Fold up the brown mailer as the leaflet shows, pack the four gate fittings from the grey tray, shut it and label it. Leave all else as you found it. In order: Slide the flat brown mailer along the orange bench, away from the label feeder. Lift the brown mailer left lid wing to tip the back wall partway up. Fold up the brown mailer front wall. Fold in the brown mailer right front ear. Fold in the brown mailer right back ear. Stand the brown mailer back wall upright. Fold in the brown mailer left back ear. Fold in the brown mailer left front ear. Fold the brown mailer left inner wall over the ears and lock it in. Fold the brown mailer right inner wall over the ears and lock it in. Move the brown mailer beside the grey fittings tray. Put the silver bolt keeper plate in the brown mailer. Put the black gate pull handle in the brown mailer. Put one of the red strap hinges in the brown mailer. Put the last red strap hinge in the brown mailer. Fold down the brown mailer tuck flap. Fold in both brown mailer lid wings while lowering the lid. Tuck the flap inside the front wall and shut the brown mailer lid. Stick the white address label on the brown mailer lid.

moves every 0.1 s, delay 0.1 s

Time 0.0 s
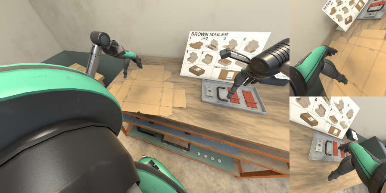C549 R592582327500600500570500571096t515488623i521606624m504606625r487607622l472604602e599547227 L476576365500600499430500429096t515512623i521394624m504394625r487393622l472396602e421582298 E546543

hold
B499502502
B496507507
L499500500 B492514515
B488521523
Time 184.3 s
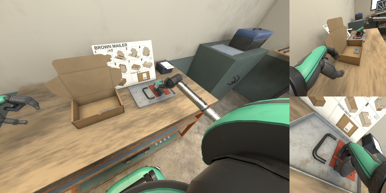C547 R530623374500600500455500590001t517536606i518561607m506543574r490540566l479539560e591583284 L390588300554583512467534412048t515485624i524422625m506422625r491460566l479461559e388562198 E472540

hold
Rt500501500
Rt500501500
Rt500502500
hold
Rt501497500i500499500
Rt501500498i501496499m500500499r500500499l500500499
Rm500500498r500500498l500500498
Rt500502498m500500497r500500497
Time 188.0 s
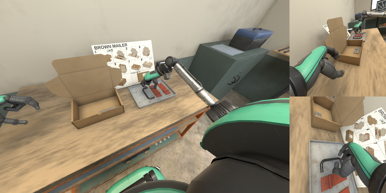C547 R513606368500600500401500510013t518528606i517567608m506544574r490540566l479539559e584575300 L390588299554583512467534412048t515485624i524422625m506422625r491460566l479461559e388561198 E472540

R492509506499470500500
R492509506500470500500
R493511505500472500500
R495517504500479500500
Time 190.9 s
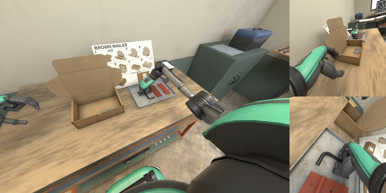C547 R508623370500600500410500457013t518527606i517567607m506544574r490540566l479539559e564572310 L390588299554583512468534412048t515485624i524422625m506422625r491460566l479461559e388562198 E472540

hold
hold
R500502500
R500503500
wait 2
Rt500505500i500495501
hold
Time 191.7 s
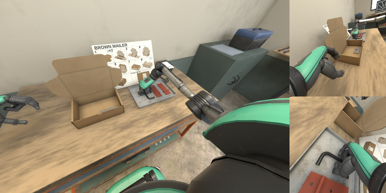C547 R508623371500600500410500457014t517526607i518567607m506544574r490540566l479539559e564572310 L390588300554583512467534412048t515485624i524422625m506422625r491460566l479461559e388562198 E472540

hold
Rt500503500i501495501
hold
Rt500502500i501495501
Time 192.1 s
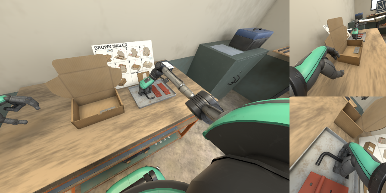C547 R508623370500600500410500457006t518531607i518561608m507544574r490540566l479539559e564572310 L390588300554583512468534412048t515485624i524422625m506422625r491460566l479461559e388562198 E472540

Rt500502499i500495500
Rt500503499i500495500
Rt500501499i500499499
Rt501505497i501496497m500500498r500500498l500500498
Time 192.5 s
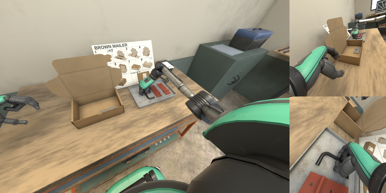C547 R508623370500600500410500457002t517533607i519556608m507544574r490540566l479539559e564572310 L390588300554583512468534412048t515485624i524422625m506422625r491460566l479461559e388562198 E472540

Rt501509495i501492495m500500497r500500497
Rt501509495i502491495m500500497l501500497
Rt501509496i502490496m500500497r500500497
Rt501509496m500500497r500500497l501501497
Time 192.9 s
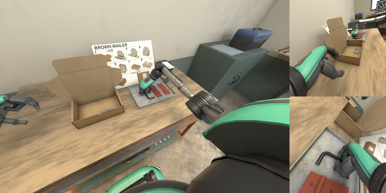C547 R508624370500600500410500457000t518535605i519556606m507544571r490540563l479539557e564572310 L390588300554583512467534412048t515485624i524422625m506422625r491460566l479461559e388562198 E472540

Rm500500497
Rm500500497r500500497l500500498
Rm500500497l500500498
Rm500500497r500501497l500500498
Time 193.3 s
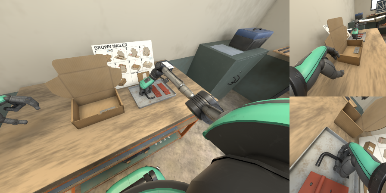C547 R508624370500600500410500457000t518535606i520556607m507544567r490540560l479540554e564572310 L390588300554583512467534412048t515485624i524422625m506422625r491460566l479461559e388562198 E472540

R501499500
R501494500m500500497l500501498
R501483500
R500468500m500501498r500501499
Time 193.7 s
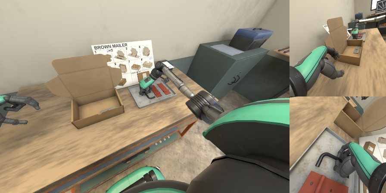C547 R508622370500600500410500457000t518535606i520556607m507544564r490541557l479540552e564572310 L390588299554583512467534412048t515485624i524422625m506422625r491460566l479461559e388561198 E472540

R498458497500504500500
R494455493500512500500
R490456485499521500500r499501499l500501500
R488454476500527501500
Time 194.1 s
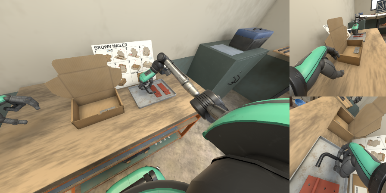C547 R507609369500600500407501463001t518535606i520556607m507545562r490542557l478541551e568571310 L390588299554583512467534412048t515485624i524422625m506422625r491460566l479461559e388561198 E472540

R484456466500529501500
R479459459500530500500
R471466457499530500500
R464475458499531501500
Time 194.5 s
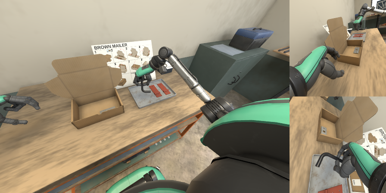C547 R500590355501600501400501507001t518535606i520556607m507545562r490542556l478542551e579573304 L390588299554583512467534412048t515485624i524422625m506422625r491460566l479461559e388562198 E472540

R458488462499530501500
R451498467499530500500
R445506473499530500500
R440513480500531501500
